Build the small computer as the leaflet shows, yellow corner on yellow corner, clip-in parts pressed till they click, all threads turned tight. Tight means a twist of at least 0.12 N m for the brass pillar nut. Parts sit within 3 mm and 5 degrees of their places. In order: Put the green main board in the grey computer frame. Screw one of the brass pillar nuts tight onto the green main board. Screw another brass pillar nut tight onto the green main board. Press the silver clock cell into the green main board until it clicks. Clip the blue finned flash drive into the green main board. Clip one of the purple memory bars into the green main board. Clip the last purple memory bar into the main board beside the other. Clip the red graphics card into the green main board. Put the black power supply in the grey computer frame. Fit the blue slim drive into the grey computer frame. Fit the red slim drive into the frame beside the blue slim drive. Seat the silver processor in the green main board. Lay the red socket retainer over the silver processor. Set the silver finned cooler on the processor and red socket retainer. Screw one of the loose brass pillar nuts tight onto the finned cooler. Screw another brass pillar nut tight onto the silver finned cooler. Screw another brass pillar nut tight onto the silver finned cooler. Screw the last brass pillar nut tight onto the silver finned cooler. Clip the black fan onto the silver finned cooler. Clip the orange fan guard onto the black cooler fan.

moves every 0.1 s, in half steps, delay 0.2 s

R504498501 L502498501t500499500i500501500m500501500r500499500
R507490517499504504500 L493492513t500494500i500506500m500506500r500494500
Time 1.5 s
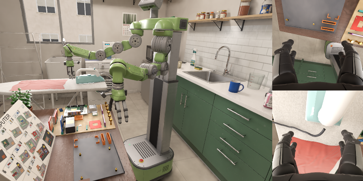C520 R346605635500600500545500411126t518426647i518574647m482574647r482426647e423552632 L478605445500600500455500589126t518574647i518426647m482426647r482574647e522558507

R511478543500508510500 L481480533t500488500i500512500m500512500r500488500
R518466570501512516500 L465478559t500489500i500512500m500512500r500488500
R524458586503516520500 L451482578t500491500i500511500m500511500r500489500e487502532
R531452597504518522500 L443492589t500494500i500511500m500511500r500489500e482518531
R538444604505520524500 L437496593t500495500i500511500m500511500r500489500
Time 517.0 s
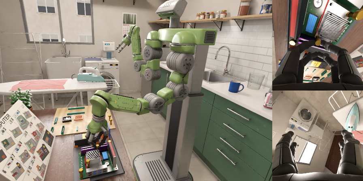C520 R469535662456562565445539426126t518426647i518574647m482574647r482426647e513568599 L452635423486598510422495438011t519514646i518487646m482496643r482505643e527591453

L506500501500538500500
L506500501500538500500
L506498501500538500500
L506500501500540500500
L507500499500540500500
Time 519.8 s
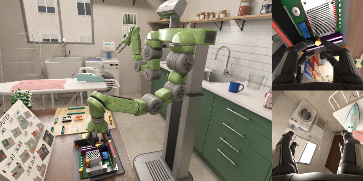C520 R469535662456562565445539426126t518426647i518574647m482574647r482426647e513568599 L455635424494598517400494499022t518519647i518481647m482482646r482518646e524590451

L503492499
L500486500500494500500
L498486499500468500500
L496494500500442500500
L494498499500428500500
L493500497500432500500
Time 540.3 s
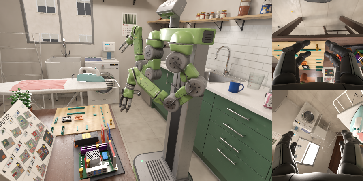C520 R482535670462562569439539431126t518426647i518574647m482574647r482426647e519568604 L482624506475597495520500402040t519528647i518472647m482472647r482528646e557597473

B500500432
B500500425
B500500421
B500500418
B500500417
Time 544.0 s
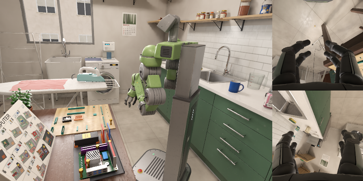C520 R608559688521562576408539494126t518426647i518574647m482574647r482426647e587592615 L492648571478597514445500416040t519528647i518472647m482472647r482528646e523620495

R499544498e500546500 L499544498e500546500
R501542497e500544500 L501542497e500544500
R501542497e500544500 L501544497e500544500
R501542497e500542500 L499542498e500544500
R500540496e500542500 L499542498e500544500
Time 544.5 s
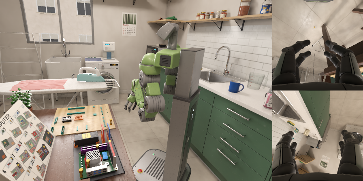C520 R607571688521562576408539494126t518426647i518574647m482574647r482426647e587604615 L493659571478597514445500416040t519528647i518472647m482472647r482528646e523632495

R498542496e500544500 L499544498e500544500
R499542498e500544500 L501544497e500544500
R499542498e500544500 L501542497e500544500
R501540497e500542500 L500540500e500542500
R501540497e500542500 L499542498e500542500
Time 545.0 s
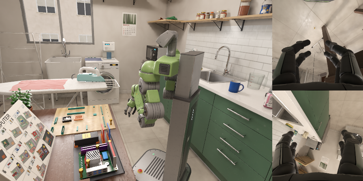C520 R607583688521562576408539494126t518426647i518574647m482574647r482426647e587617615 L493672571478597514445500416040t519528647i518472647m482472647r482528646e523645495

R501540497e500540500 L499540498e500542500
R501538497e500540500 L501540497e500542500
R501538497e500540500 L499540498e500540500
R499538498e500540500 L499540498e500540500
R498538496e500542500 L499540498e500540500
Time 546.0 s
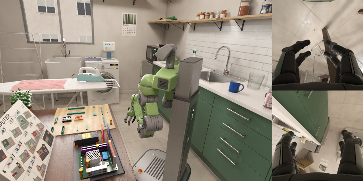C520 R607603688521562576408539494126t518426647i518574647m482574647r482426647e587636615 L493692571478597514445500416040t519528647i518472647m482472647r482528646e523664495

R499538498e500540500 L501540497e500540500
R499538498e500540500 L501540497e500540500
R501540497e500540500 L500540500e500540500
R501538497e500538500 L500538500e500540500
R499536498e500538500 L499536498e500538500
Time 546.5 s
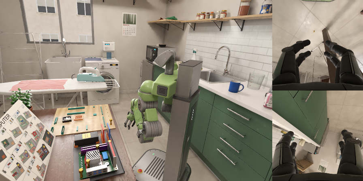C520 R607615688521562576408539494126t518426647i518574647m482574647r482426647e587649615 L493704571478597514445500416040t519528647i518472647m482472647r482528646e523677495

R499536498e500538500 L501538497e500538500
R499536498e500538500 L499538498e500538500
R501536497e500538500 L500538500e500538500
R501534497e500536500 L500536500e500536500
R501534497e500536500 L501534497e500536500
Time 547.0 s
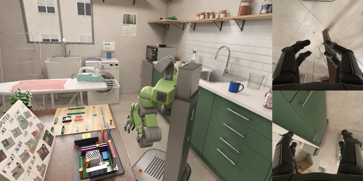C520 R607624688521562576408539494126t518426647i518574647m482574647r482426647e587657615 L493713571478597514445500416040t519528647i518472647m482472647r482528646e523685495

R499532498e500534500 L501532497e500536500
R499528498e501530502 L499530498e499534503
R499522498e500524504 L500524500e498530505
R501516497e501518502 L500516500e499522503
Re500510500 L500508500e499510503
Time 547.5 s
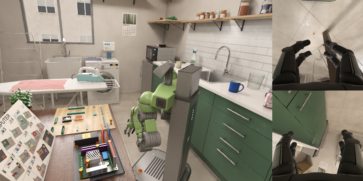C520 R607633688521562576408539494126t518426647i518574647m482574647r482426647e587666615 L493721571478597514445500417040t519528647i518472647m482472647r482528646e523694495

L499502498
hold
R499500498
Re498502501 Le500502500
hold
R499500498 L500502500
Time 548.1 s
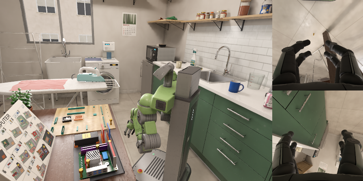C520 R607635688521562576408539494126t518426647i518574647m482574647r482426647e587668615 L492724571478597514445500416040t519528647i518472647m482472647r482528646e523697495

R501506497e500508500 L500508500e500508500
R501518497e500520500 L499518498e500520500
R499530498e500532500 L501530497e500532500
R499538498e500540500 L499540498e500540500
R499546498e500548500 L500548500e499546498
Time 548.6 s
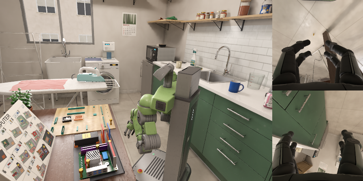C520 R608638688521562576408539494126t518426647i518574647m482574647r482426647e588672615 L492726571478597514445500416040t519528647i518472647m482472647r482528646e523701495

R501556497e499556498 L500556500e501550497
R501554497e499556498 L502554499e501550497
R502550499e500550500 L499550498e500550500
R499544498e500546500 L499546498e500548500
R499544498e500546500 L499546498e500546500
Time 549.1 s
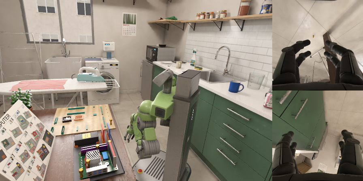C520 R607650688521562576408539494126t518426647i518574647m482574647r482426647e587683615 L493738571478597514445500416040t519528647i518472647m482472647r482528646e523711495

R499544498e500544500 L502544499e500544500
R501544497e500546500 L502546499e500546500
R499544498e500546500 L500546500e500546500
R499540498e500542500 L499542498e500544500
R500542500e500542500 L499540498e500544500
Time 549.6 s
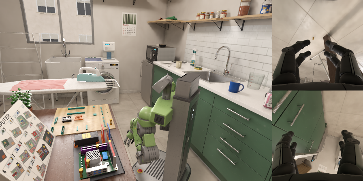C520 R608663688521562576408539494126t518426647i518574647m482574647r482426647e587697615 L493752571478597514445500416040t519528647i518472647m482472647r482528646e523725495

R501542497e500544500 L500542500e500544500
R501544497e500544500 L500544500e500544500
R499540498e500542500 L500542500e500542500
R500538500e500540500 L499540498e500542500
R499540498e500542500 L499540498e500542500
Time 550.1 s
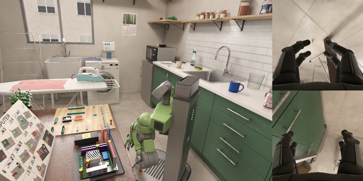C520 R607674688521562576408539494126t518426647i518574647m482574647r482426647e587708615 L493763571478597514445500416040t519528647i518472647m482472647r482528646e523736495

R501542497e500544500 L500542500e500542500
R501540497e500542500 L500542500e500542500
R500538500e500540500 L500540500e500542500
R499534498e500536500 L501536497e500540500
R499526498e500530504 L501526497e499534503
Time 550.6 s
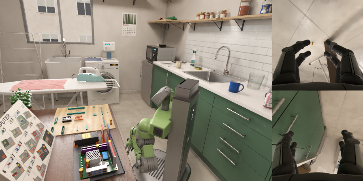C520 R608685688521562576408539494126t518426647i518574647m482574647r482426647e587719615 L492774571478597514445500416040t519528647i518472647m482472647r482528646e523747495

R501514497e502518504 L500516500e500522504
Re500506500
hold
Re498502501 Le500500500
hold
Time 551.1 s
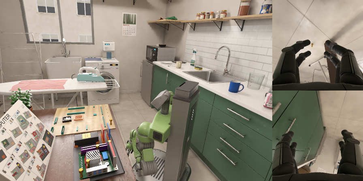C520 R608690688521562576408539494126t518426647i518574647m482574647r482426647e588723615 L492779571478597514445500416040t519528647i518472647m482472647r482528646e523752495

hold
R499496498 L499496498
R499484498e499486498 L499486498e499486498
R500468500e499468498 L500470500e500470500
R502452499e499454498 L502454499e500452500
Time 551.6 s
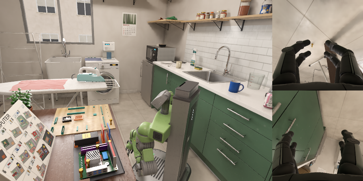C520 R607690688521562576408539494126t518426647i518574647m482574647r482426647e588722615 L492778571478597514445500416040t519528647i518472647m482472647r482528646e523751495

R501444497e500446500 L502446499e500446500
R499440498e501442502 L500442500e500444500
R499444498e501446502 L500444500e499448503
R499454498e500456500 L499454498e500454500
R501468497e499470498 L499468498e501464497
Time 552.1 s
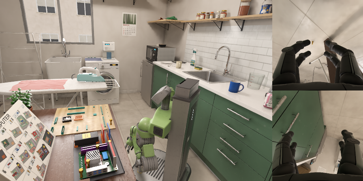C520 R607676688521562576408539494126t518426647i518574647m482574647r482426647e588708615 L493765571478597514445500416040t519528647i518472647m482472647r482528646e523738496

hold
hold
R499498498
hold
hold
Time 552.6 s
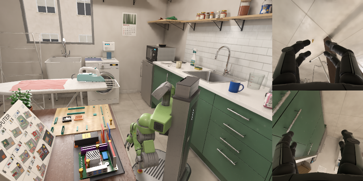C520 R608671688521562576408539494126t518426647i518574647m482574647r482426647e588705615 L492760571478597514445500416040t519528647i518472647m482472647r482528646e523733495

L488522512503502503500t500496500i500504500m500503500r500497500
L475546527508506507500t500497499i500503499m500503499
L463566539511508510500t500494498i500509498m500509498r500492498
L457576546512510512500t500497500i500503500m500503500r500497500
L454584549515510513500t500497500i500504500m500503500r500496500
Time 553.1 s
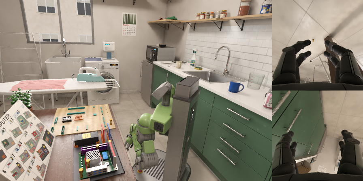C520 R607671688521562576408539494126t518426647i518574647m482574647r482426647e588704615 L489766575476595518443501418034t519525646i518475646m482475646r482525646e522739496

L452586550516510515500t500501501i500499501m500499501r500501501
L452586550516510517500t500501501
L452586550516510517500
L452586550516510517500
L452586550515510518500
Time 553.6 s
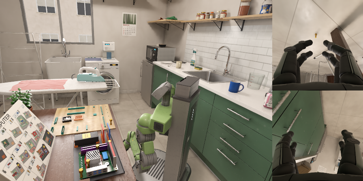C520 R607671688521562576408539494126t518426647i518574647m482574647r482426647e588704615 L477788588467590530436502423029t519523647i518478646m482477646r482522646e522747498

L452588550515510518500
L452586550514510516500
L456580548514510516500
L460570542513508514500
L469558534510506513500
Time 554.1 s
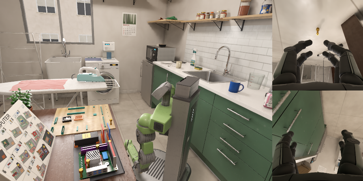C520 R607671688521562576408539494126t518426647i518574647m482574647r482426647e588704615 L464810602459581542430501429030t519523647i518478646m482477646r482523646e519751506

L478542523509504509500
L488522512
L495506504
hold
hold
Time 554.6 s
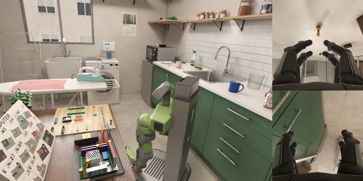C520 R607671688521562576408539494126t518426647i518574647m482574647r482426647e588704615 L458822609455575549427500432030t519523647i518478646m482477646r482523646e516751511

hold
hold
L498500501
hold
L498498501
L500498500
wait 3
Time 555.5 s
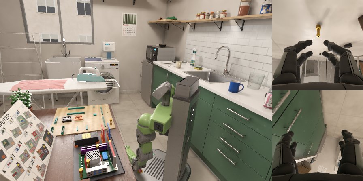C520 R607671688521562576408539494126t518426647i518574647m482574647r482426647e588704615 L458822609455575549427500432030t519523647i518478646m482477646r482523646e516751511

Le499490503
Lt500498499i500501500m500501500r500499500
L494504505t500497499i500502500m500502500r500498500
L487516510501502502500t500494498i500507498m500507498r500493498
L486522513t500498500i500502500m500502500r500498500
L493526508t500498500i500504499m500504499r500496499
L497530503t500502501i500498501m500498501r500502501
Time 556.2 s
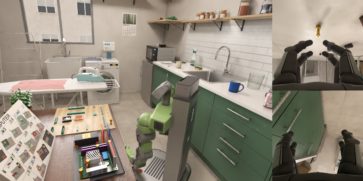C520 R607671688521562576408539494126t518426647i518574647m482574647r482426647e587704615 L457823610455574549427500432025t519520646i518480646m482479646r482521646e515750513

L498532501t500501501r500501501
L500530500
L502524499
L502514499
hold
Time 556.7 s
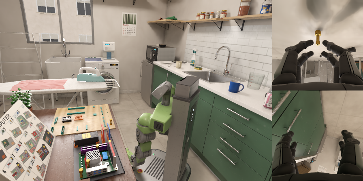C520 R607671688521562576408539494126t518426647i518574647m482574647r482426647e587704615 L455831611454574550426500432024t519520647i518481646m482480646r482520647e512749518

hold
Lt500498500i500501500m500501500r500499500
Lt500494500i500504500m500504500r500495500
hold
Lt500494500i500504500m500504500r500495500
Lt500494500i500504500m500504500r500495500
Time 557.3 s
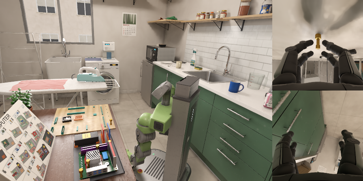C520 R607671688521562576408539494126t518426647i518574647m482574647r482426647e587704615 L456833611455574550426500432021t519518647i518481646m482481646r482519647e512749519

L500500500t500494500i500504500m500504500r500495500
Lt500494500i500504500m500504500r500494500
Lt500494499i500505500m500504500r500494499
Lt500499499i500499500m500504500r500494500
Lm500505500r500495500
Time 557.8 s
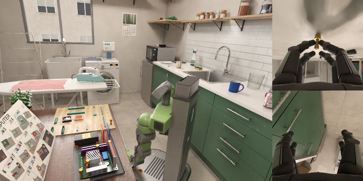C520 R607671688521562576408539494126t518426647i518574647m482574647r482426647e587704615 L456833611454574550426500432007t518509647i518487647m482487646r482510647e512749519

Li500500499m500505500r500496500
Lm500505500
Li500502499m500501499r500498499
Lt500495498i500507498m500506497r500493497
Lt500492497i500512496m500510495r500488494
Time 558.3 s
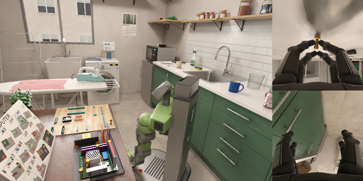C520 R607671688521562576408539494126t518426647i518574647m482574647r482426647e587704615 L456834611455574550426500432008t518509647i518486647m482492647r482506647e512749519

Lt500490496i500513495m500513494r500486493
hold
Li500513495
hold
hold
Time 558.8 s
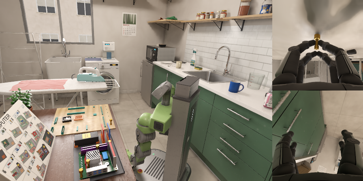C520 R607671688521562576408539494126t518426647i518574647m482574647r482426647e587704615 L456834611454574550426500432004t518507646i518487646m482493646r482504646e512749519

L500486500
L500472500
L500462500
L501458497
L512448488496498495500
L526436475492496493500
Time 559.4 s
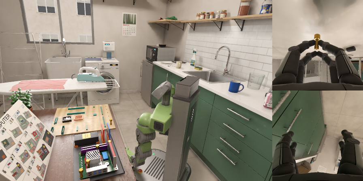C520 R607671688521562576408539494126t518426647i518574647m482574647r482426647e587704615 L456827611455574550426500432004t518507646i518487646m482493646r482504646e513749516

L535424466491496489500
L540416462491496489500
L542412461490494487500
L543412459490494487500
L541412460488494488500
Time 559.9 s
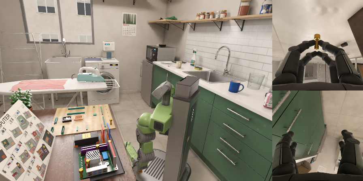C520 R607671688521562576408539494126t518426647i518574647m482574647r482426647e587704615 L465807602460581542429501430004t519508646i518487646m482493646r482504646e519749505

L541412460488494488500
L542412461487494486500
L543412459487494486500
L543412459487494486500
L543412459488494488500
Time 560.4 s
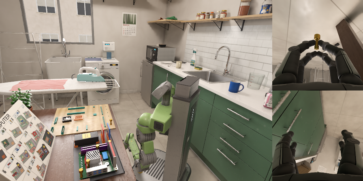C520 R607671688521562576408539494126t518426647i518574647m482574647r482426647e587704615 L476785592467589532432502426004t518508646i518488646m482493646r482504646e521744500

L541412460488494488500
L541412460485494487500
L538416463486494489500
L535426466489496490500
L529440472490496492500
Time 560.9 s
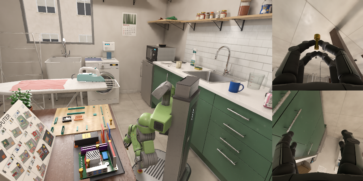C520 R607671688521562576408539494126t518426647i518574647m482574647r482426647e587704615 L487763581475594522436501423004t518508646i518488646m482493646r482504646e521736500

L521454478492496493500
L512474488
L505492496497498497500
hold
hold
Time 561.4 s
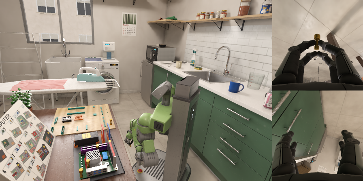C520 R607671688521562576408539494126t518426647i518574647m482574647r482426647e587704615 L492753576479596516438500422004t518508646i518488646m482493646r482504646e521729500

L499500498
hold
L501500497
L501500497
hold
L499500498
hold
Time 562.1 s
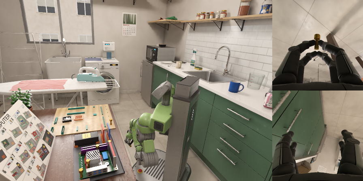C520 R607671688521562576408539494126t518426647i518574647m482574647r482426647e587704615 L492753576480597516438500422004t518508646i518488646m482493646r482504646e521728500

hold
R500496500
R500492500 L500494500
R499486498 L500486500e503462488
R500478496e500490500 L502478499e503454488
R501470497e501474502 L501472497e502462495
R500468500e500468500 L499468498e500470500
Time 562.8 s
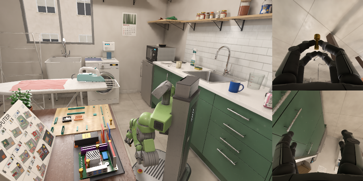C520 R607668688521562576408539494126t518426647i518574647m482574647r482426647e587702615 L492751576480597516438500422004t518508646i518488646m482493646r482504646e522723499

R499456498e499458498 L500458500e500460500
R501452497e499454498 L500454500e500452500
R501448497e499450498 L499448498e500448500
R499444498e500444500 L499442498e500444500
R499438498e501440502 L501438497e499444503
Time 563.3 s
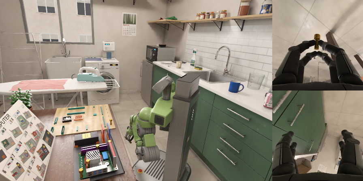C520 R608658688521562576408539494126t518426647i518574647m482574647r482426647e588691615 L492740576480597516438500422004t518508646i518488646m482493646r482504646e522712499

R499436498e501440502 L500438500e499444503
R501446497e501448502 L500448500e500450500
R501454497e500456500 L499454498e500454500
R501454497e500456500 L501456497e500456500
R499452498e500454500 L499454498e500454500
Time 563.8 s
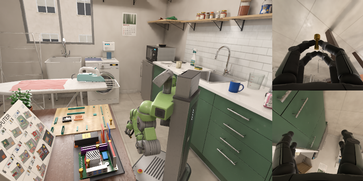C520 R607645688521562576408539494126t518426647i518574647m482574647r482426647e588679615 L492727576480597516438500422004t518508646i518488646m482493646r482504646e522701499

R499454498e500456500 L500456500e500456500
R499454498e500456500 L500454500e500456500
R501456497e500458500 L501456497e500458500
R501456497e500458500 L501456497e500458500
R501458497e500460500 L499460498e500460500
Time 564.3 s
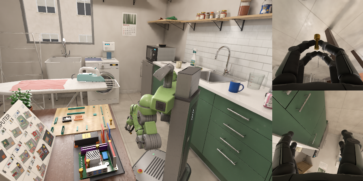C520 R607633688521562576408539494126t518426647i518574647m482574647r482426647e588668615 L492715576480597516438500422004t518508646i518488646m482493646r482504646e522689499

R499456498e500458500 L500458500e500458500
R499456498e500458500 L500458500e500458500
R499456498e500458500 L501458497e500458500
R501458497e500460500 L499458498e500460500
R501458497e500460500 L499458498e500458500
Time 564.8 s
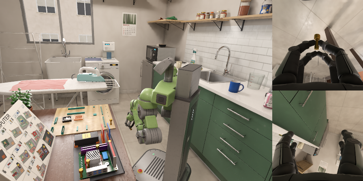C520 R607622688521562576408539494126t518426647i518574647m482574647r482426647e588657615 L492704576480597516438500422004t518508646i518488646m482493646r482504646e522679499

R501456497e500458500 L500458500e500458500
R499456498e500458500 L501458497e500458500
R499456498e500460500 L501458497e500460500
R499458498e500460500 L499458498e500460500
R500458496e500460500 L499458498e500460500
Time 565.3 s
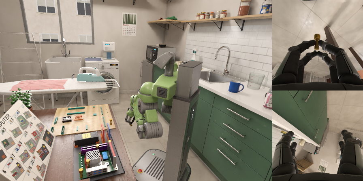C520 R607612688521562576408539494126t518426647i518574647m482574647r482426647e588646615 L492694576480597516438500422004t518508646i518488646m482493646r482504646e522668499

R500458496e500460500 L499460498e500460500
R501458497e500462500 L501460497e500460500
R499460498e500462500 L502462499e500460500
R499462498e500462500 L500460500e500462500
R499462498e500464500 L499462498e500462500
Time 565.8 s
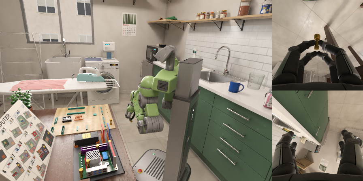C520 R607600688521562576408539494126t518426647i518574647m482574647r482426647e588634615 L492682576480597516438500422004t518508646i518488646m482493646r482504646e522655499

R501462497e500464500 L499462498e500464500
R501462497e500464500 L501464497t500491495i500512495e500464500
R501460497e500462500 L501462497e500464500
R499460498e500462500 L499462498e500462500
R498460496e500462500 L499462498e500462500
